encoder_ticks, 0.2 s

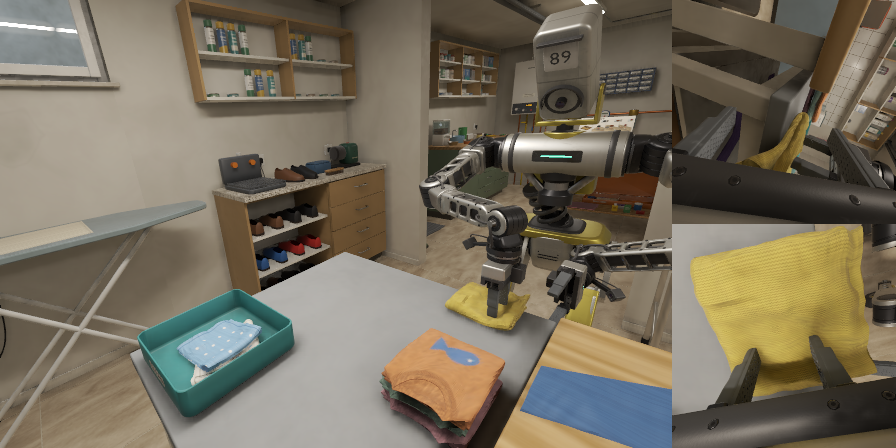R joints 74 9 -81 70 73 -90 -28, 495 -9 24, 0 0 -100, -100 3 0, 56. L joints 66 32 -126 122 -28 -91 29, 412 86 7, 94 -16 -29, 30 0 95, 104. Torso joints 335. Base. Camera 1188 172 460, -67 -67 -31, -69 72 -7
2885,2151,1122,2850,2876,1024,1729,56,2800,2409,613,3439,1726,1017,2378,104,335,0,0,2048

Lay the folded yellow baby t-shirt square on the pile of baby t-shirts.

2884,2152,1121,2850,2875,1025,1729,56,2791,2383,621,3395,1712,1025,2384,104,335,0,0,2048
